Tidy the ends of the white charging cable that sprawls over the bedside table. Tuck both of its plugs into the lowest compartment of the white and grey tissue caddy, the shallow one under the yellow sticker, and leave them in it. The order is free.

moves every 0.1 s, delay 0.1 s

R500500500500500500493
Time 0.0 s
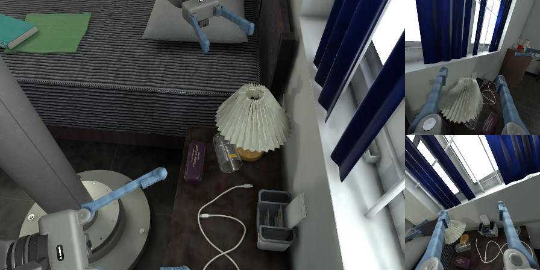C551 R488602292595507530525540412124e345584260 L516611416551507414414501449124e401588480

R501507501499499501500
R503518502496498503481
R506535505493496505500
R508549507490494507488
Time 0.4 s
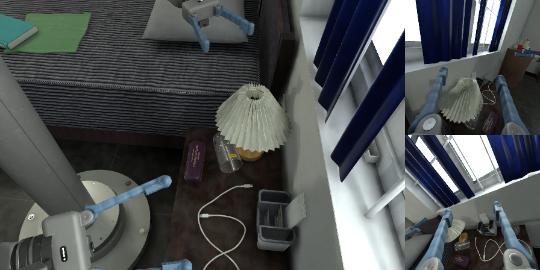C551 R489605292595509531526538411105e345584259 L516611416551507414414501449124e401588480

R509560508488493508500
R509565509487492509487
R510567509487492510500
R510567509487492511487
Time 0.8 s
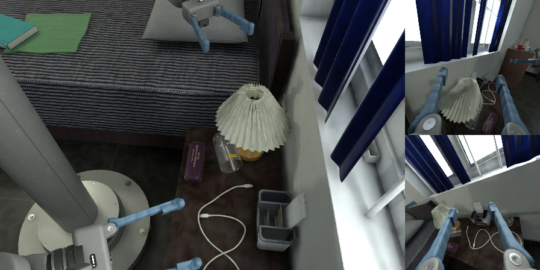C551 R492625296590522537530528409080e353586258 L516611416551507414414501449124e401588480

R510567508486492511500
R509567508486492511487
R509567508486492510500
R509567508486492510487
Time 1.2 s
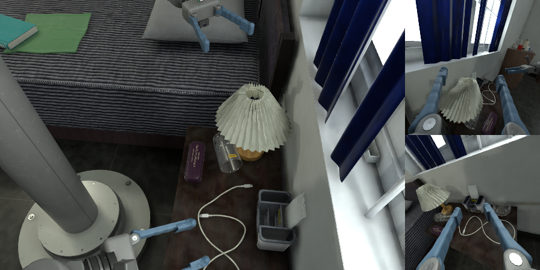C551 R495647299583538540536518409055e366587256 L516611416551507414414501449124e401588480

R509567508486492510500
R510567508486492511487
R510567507486492511500
R510567507486492511493
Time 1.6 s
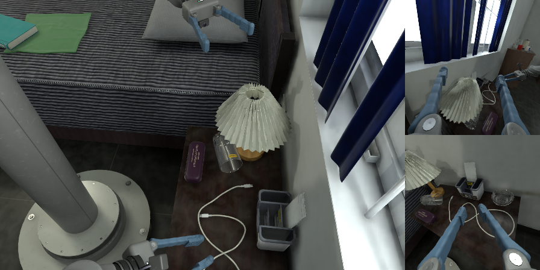C551 R499670302575553541543508410030e380589260 L516611416551507414414501449124e401588480

R509560507488492509500
R507550506490494508500
R505535504493496506500
hold
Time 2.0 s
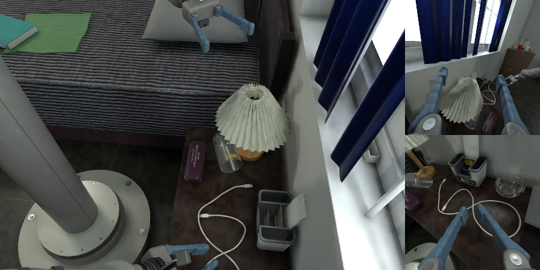C551 R502689304566564539550501414024e394592270 L516611416551507414414501449124e401588480

hold
hold
R500501500
hold
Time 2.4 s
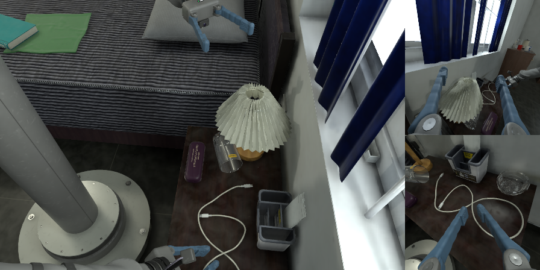C551 R502692304564567538551500414024e398593274 L516611416551507414414501449124e401588480

hold
R502507502
R505514503
R507520504
R506523504
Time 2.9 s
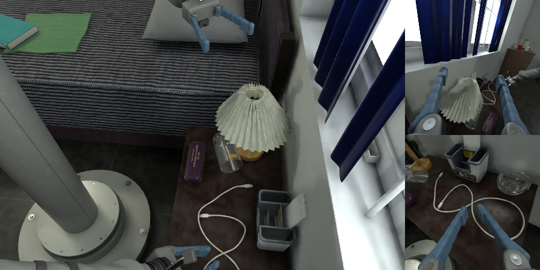C551 R503694305564567538551500414024e399594277 L516611416551507414414501449124e401588480

R504522503
R501518503
R500512503
hold
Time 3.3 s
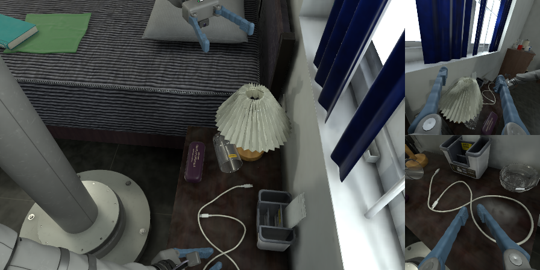C551 R504701306564567539551501414024e408594289 L516611416551507414414501449124e401588480

R499505502
hold
hold
R499504502
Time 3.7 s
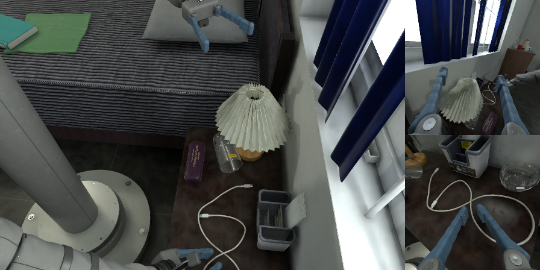C551 R504701306564567538551500414023e409594289 L516611416551507414414501449124e401588480

R499503502500500500490
R499502502500500500490
R499502502500500500490
hold
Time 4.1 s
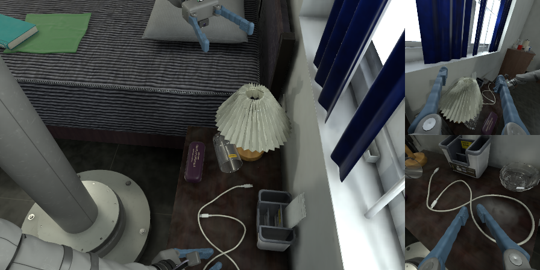C551 R504701306564567538551500414023e409594289 L516611416551507414414501449124e401588480

hold
R500502502500500500486
R500502501
hold
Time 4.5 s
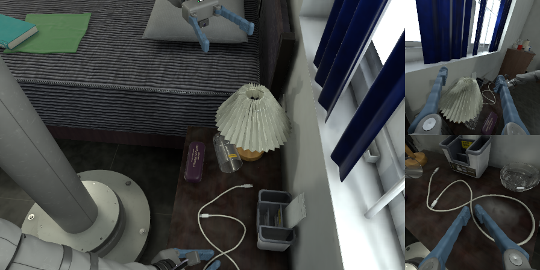C551 R504701306564567538551500414013e409594289 L516611416551507414414501449124e401588480

hold
hold
hold
hold
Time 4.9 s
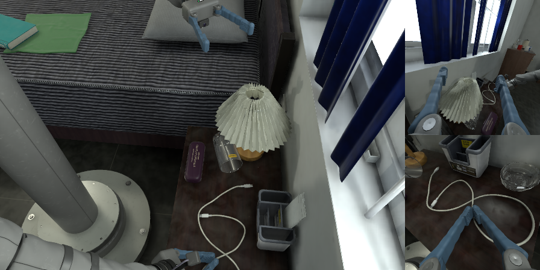C551 R504701306564567538552500414000e409594289 L516611416551507414414501449124e401588480

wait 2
Re502498496
hold
Re503497493
R502495501500501500500e497498486
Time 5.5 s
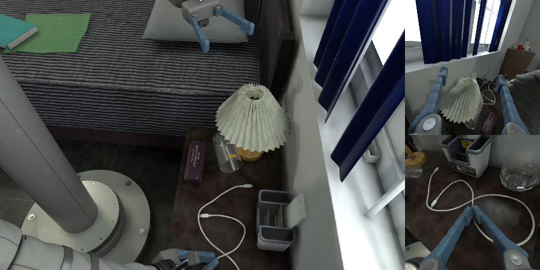C551 R504701306564567538552500414000e409594288 L516611416551507414414501449124e401588480

R505485502
R508471504500502499500
R509459507501503499500
R510451510501503499500
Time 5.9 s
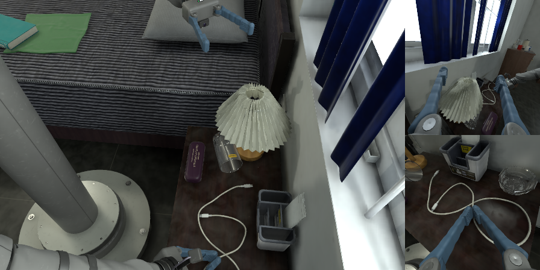C551 R506697306565567537550499414000e407592281 L516611416551507414414501449124e401588480

R510449511502503499500
R508450510502503499500
R507450508502503499500
R510445507501504499500
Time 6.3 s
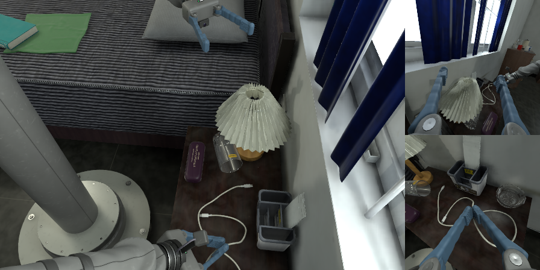C551 R510681309567565535547499412000e412579261 L516611416551507414414501449124e401588480

R512440507501504499500
R514437507501504499500
R515436508501504499500e530445484
R517436510500504499500
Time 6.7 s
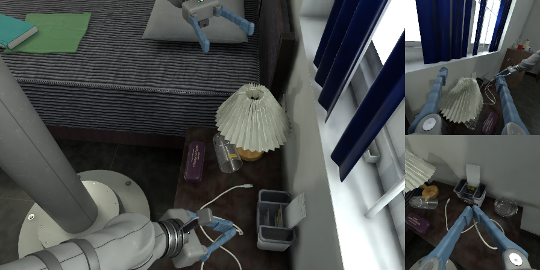C551 R513661312570564532542500409000e424561251 L516611416551507414414501449124e401588480

R518435511500505498500
R520435512501507498500
R521436513501508497500
R523436514501509496500e520462503
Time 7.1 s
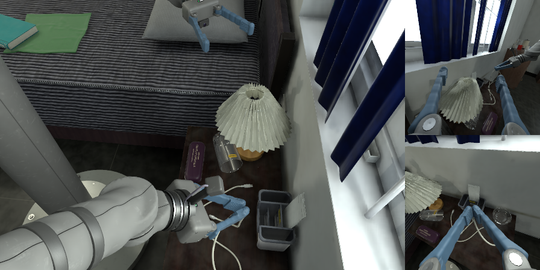C551 R518640315573562528536499407000e432544248 L516611416551507414414501449124e401588480

R521443513501509496500e521463507
R518453511501508497500e523462512
R512468508501505498500e520466513
R507482504
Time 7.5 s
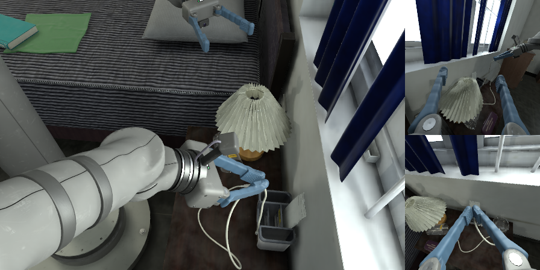C551 R525621319578559521526500403000e439531249 L516611416551507414414501449124e401588480

hold
hold
hold
hold
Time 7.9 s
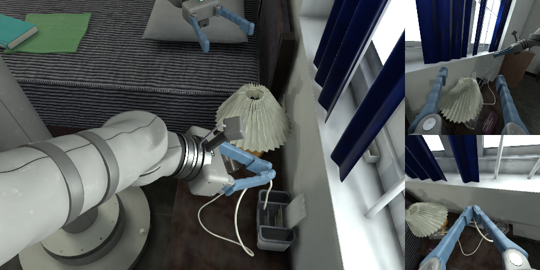C551 R527616320579558519524500403000e442526252 L516611416551507414414501449124e401588480

hold
hold
hold
hold
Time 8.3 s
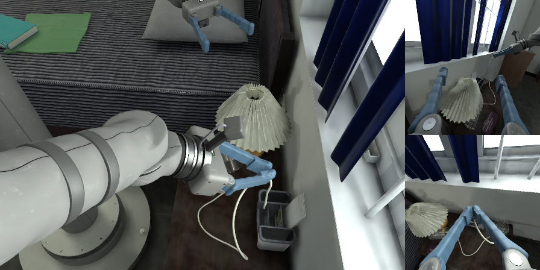C551 R527616320579558519524500403000e442526252 L516611416551507414414501449124e401588480

hold
hold
hold
hold
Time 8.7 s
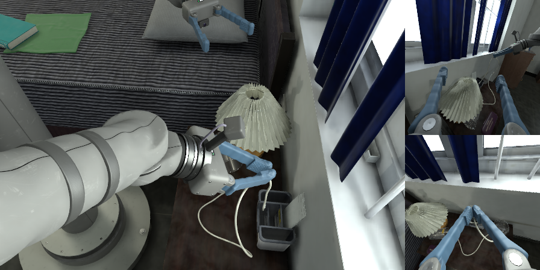C551 R527616320579558520524500403000e442526252 L516611416551507414414501449124e401588480

hold
hold
hold
hold
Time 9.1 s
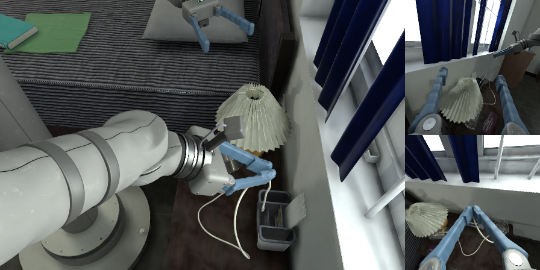C551 R527616320579558520524500403000e442526252 L516611416551507414414501449124e401588480

hold
hold
hold
hold
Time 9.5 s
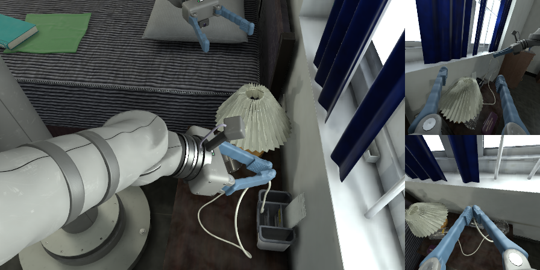C551 R527616320579558520524500403000e442526252 L516611416551507414414501449124e401588480

hold
hold
hold
hold
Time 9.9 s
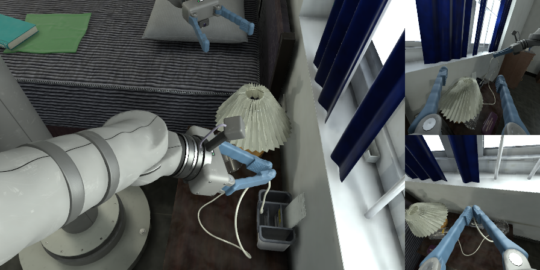C551 R527616320579558520524500403000e442526252 L516611416551507414414501449124e401588480

hold
hold
hold
hold
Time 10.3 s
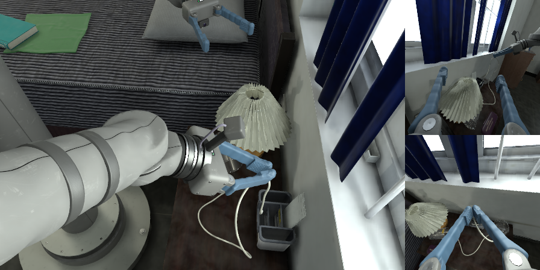C551 R527616320579558520524500403000e442526252 L516611416551507414414501449124e401588480

hold
hold
hold
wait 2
R503504498
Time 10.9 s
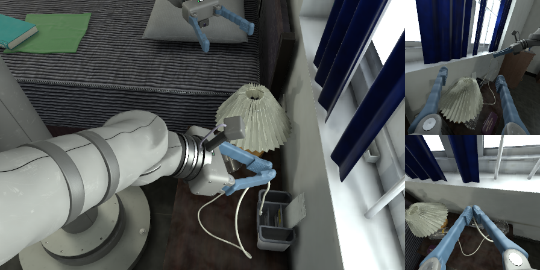C551 R527616320579558520524500403000e442526252 L516611416551507414414501449124e401588480

R506509497
R508512495
R507513496
R505509496
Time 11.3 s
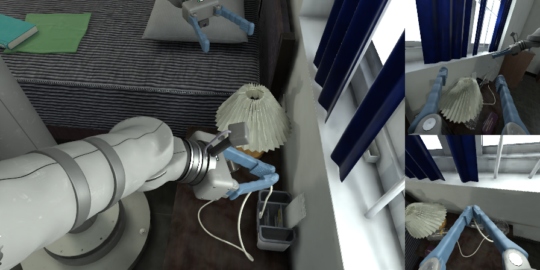C551 R529619319579558519524500403000e442527252 L516611416551507414414501449124e401588480

hold
hold
hold
hold
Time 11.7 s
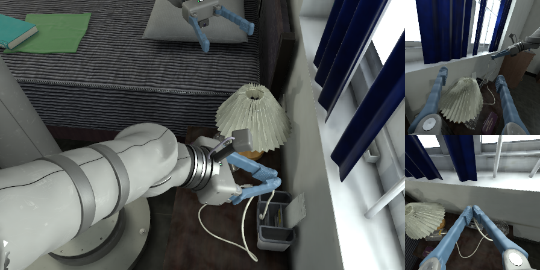C551 R530621318579558520524500403000e442529253 L516611416551507414414501449124e401588480

hold
hold
hold
hold
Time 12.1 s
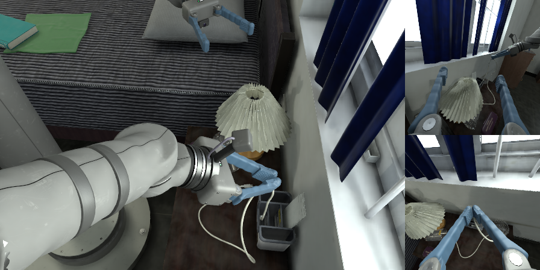C551 R530621318579558520524500403000e442529252 L516611416551507414414501449124e401588480

hold
hold
hold
hold
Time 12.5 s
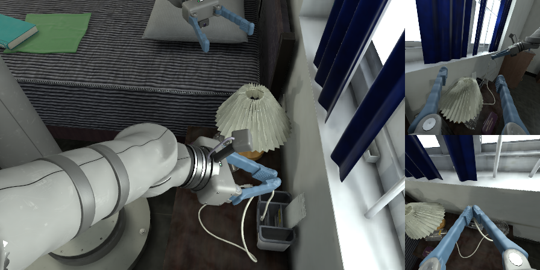C551 R530621318579558520524500403000e442529252 L516611416551507414414501449124e401588480

hold
hold
hold
R503501500
R505502500
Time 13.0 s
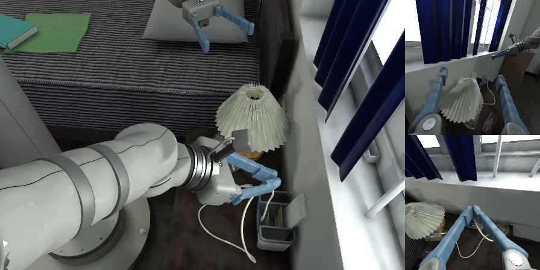C551 R530621318579558520524500403000e442529252 L516611416551507414414501449124e401588480

R505503500
R503503499
R501503499
R501504500
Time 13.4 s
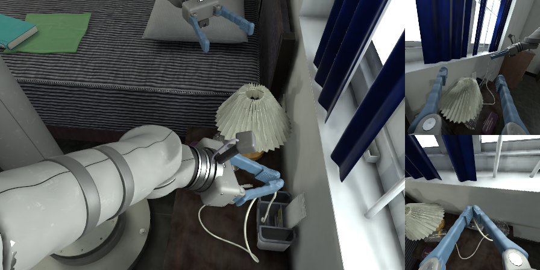C551 R531622318579558519524500403000e442530253 L516611416551507414414501449124e401588480

R500504500
R500504500
R500503500
R500504500
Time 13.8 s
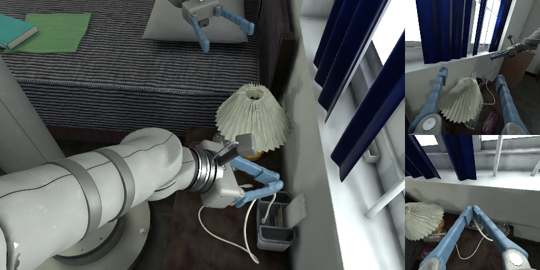C551 R531623318579558520524500403000e442531253 L516611416551507414414501449124e401588480

R500504500
R500504500
R500504500
R500504500
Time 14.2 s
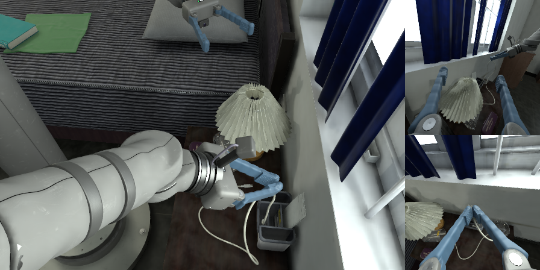C551 R531624318579558520524500403000e442532254 L516611416551507414414501449124e401588480

R500504500
R500504500
hold
hold
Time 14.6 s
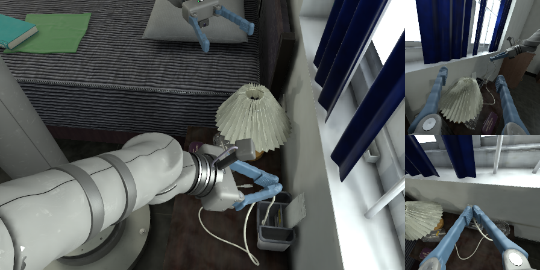C551 R531626318579558520524500403000e442533254 L516611416551507414414501449124e401588480

hold
hold
hold
R500506501e502502504
R499511502
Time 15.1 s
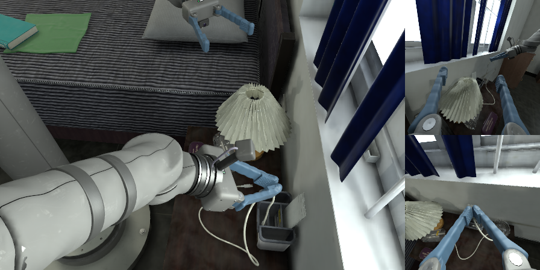C551 R531626318579558520524500403000e442534254 L516611416551507414414501449124e401588480

R499516503
R499518503
R499519502
R497520501500501500500
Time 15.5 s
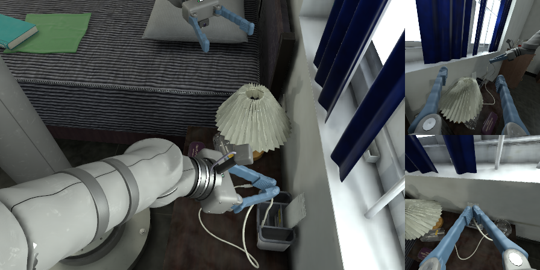C551 R531630319579558520524500403000e442537256 L516611416551507414414501449124e401588480

R491521498500502500500
R485523494500503501500
R480524490500504502500e493514498
R476526488500505502500e492513497
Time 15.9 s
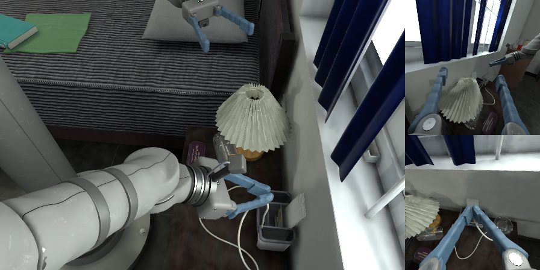C551 R529637318579558518522500403000e441543257 L516611416551507414414501449124e401588480

R474526487500506502500
R473528487500506502500
R475528487499506502500
R476530488499505503500
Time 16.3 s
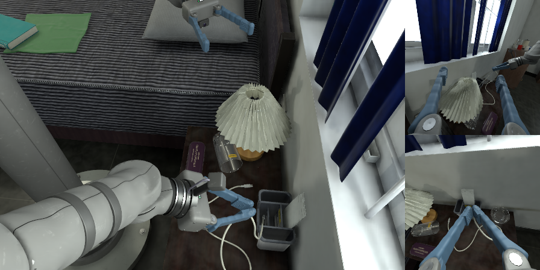C551 R521646314579560513516500401000e438547256 L516611416551507414414501449124e401588480

R478531489499505503500
R479532489500505502500e492519505
R481534491500505502500
R483536493500505502500
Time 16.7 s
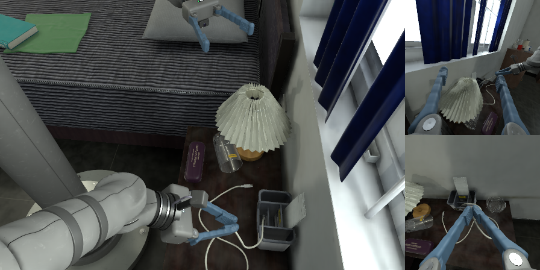C551 R513656310578562508510500401000e434554256 L516611416551507414414501449124e401588480

R486537494500505502500
R487537495500505502500
R488537495500505502500e485530513
R488537496500505502500
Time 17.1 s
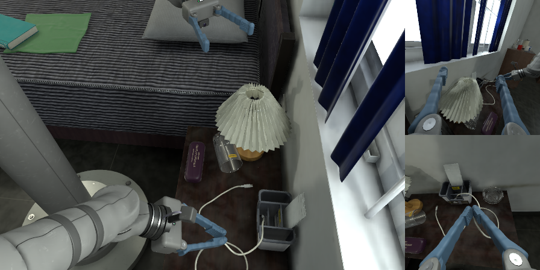C551 R508669308577564504505500400000e431562260 L516611416551507414414501449124e401588480

R488538495499505502500
R489537496499504502500
R490534497500504502500
R491530496500503502528
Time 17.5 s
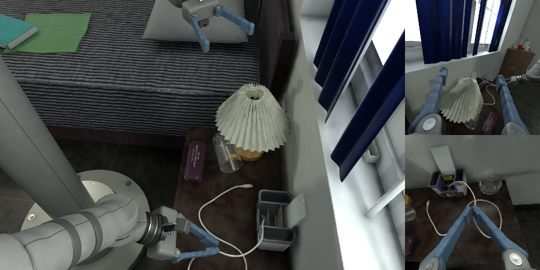C551 R504681307575566499499500400000e427572265 L516611416551507414414501449124e401588480

R494520498e497511513
hold
hold
R500500500500501500500
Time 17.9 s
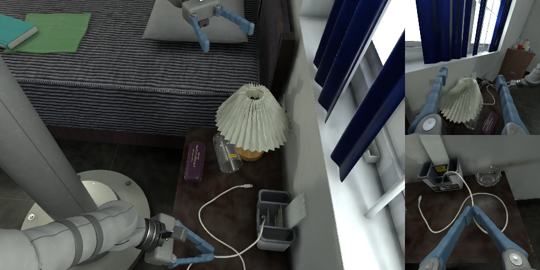C551 R502689306574567498497500400004e425576270 L516611416551507414414501449124e401588480

hold
hold
hold
hold
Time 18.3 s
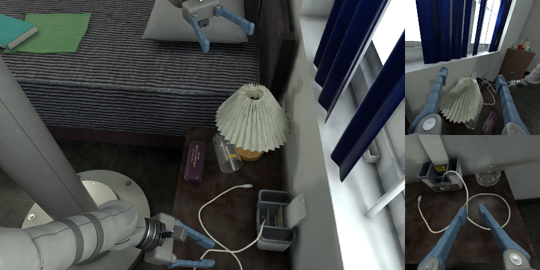C551 R502689306574567497496500400028e425576270 L516611416551507414414501449124e401588480

hold
hold
R496494506
R494489514500499500500
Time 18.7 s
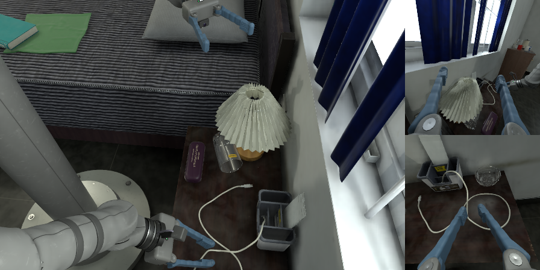C551 R502689306574567497496500400028e425576270 L516611416551507414414501449124e401588480

R494488527500494500500
R497493537500488499497e506498504
R500500544500482499500e506502511
R503506547500479499500e506505516
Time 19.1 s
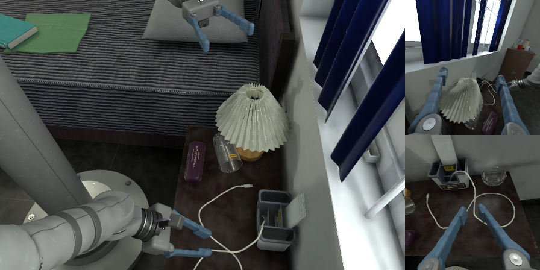C551 R500686313574567501501500400028e426575269 L516611416551507414414501449124e401588480

R504509548500477499500e504507519
R505511550501476499500e503509521
R505511549501476499500e502510523
R504511548501476499500e501511525
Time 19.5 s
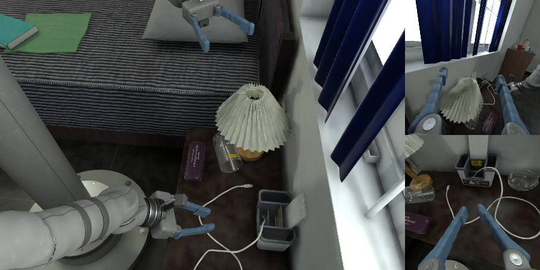C551 R501688329573566520526500404025e428577276 L516611416551507414414501449124e401588480

R503510544501479499500e500511524
R502508536500482499500e499510522
R501506523500488500500e499507515
hold
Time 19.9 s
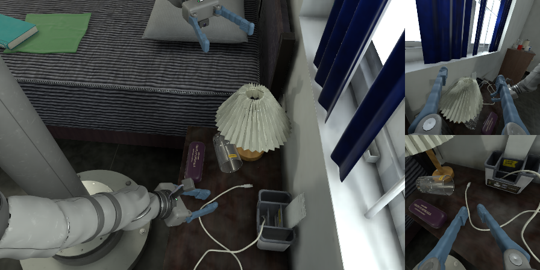C551 R503692344566564538550500413025e428581284 L516611416551507414414501449124e401588480

R500501503
hold
hold
R502505503
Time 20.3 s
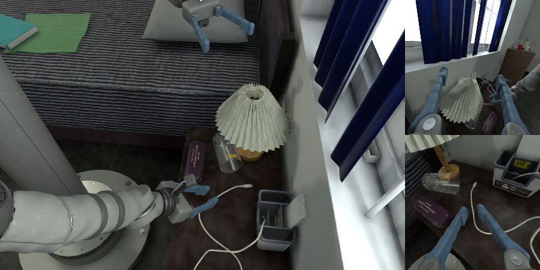C551 R503693347564565542554500416025e428582286 L516611416551507414414501449124e401588480

R504511506
R505517508
R505520507
R503520505
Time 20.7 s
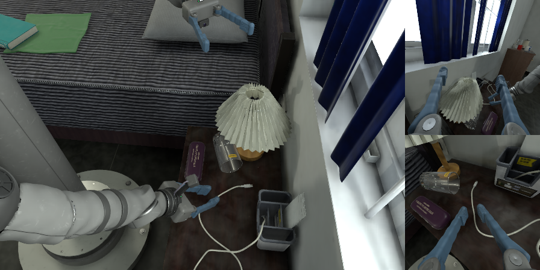C551 R504696349564564542555500416025e427584291 L516611416551507414414501449124e401588480

R502517503
hold
hold
hold
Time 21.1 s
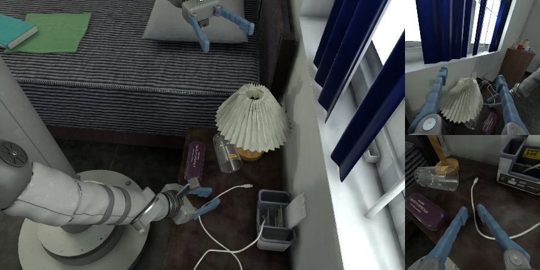C551 R505701350564564542555500416025e425587302 L516611416551507414414501449124e401588480

R501502500500500500490
R501502500500500500490
R501502500500500500490
hold
hold
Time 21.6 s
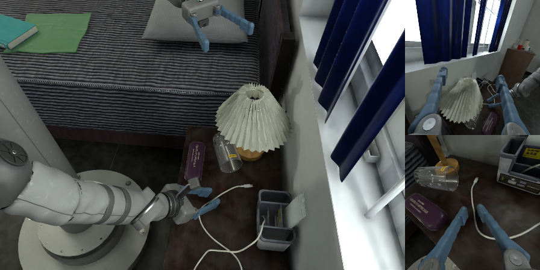C551 R505701350564565542555500416025e425587302 L516611416551507414414501449124e401588480

R499501502500500499484
hold
hold
R500499501501501500500
